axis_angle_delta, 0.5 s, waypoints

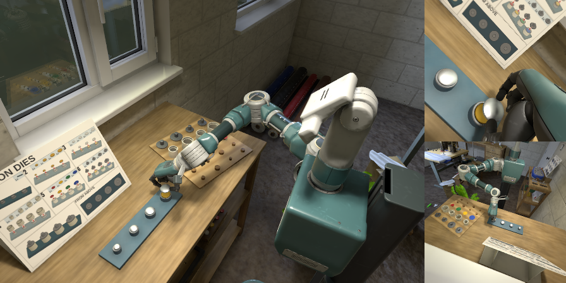R 532 -41 60, 0 1 -100, 99 15 0, 20, tips 17 22 107, 17 69 108, 7 45 62, -10 42 56, -22 42 51. Base. Camera 118 525 889, 30 -70 -65, -90 -44 6

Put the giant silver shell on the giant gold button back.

position: -0.1 0.2 -1.9; rotation: 0.22 0.02 -0.98 0.2; gripper: 0.5; thumb: 0.0 0.6 -0.2; index: 0.1 -0.7 -0.3; middle: 0.0 -0.1 0.1; ring: 0.0 -0.1 0.1; little: 0.0 0.0 0.0
base: 0.0 0.0 0.0
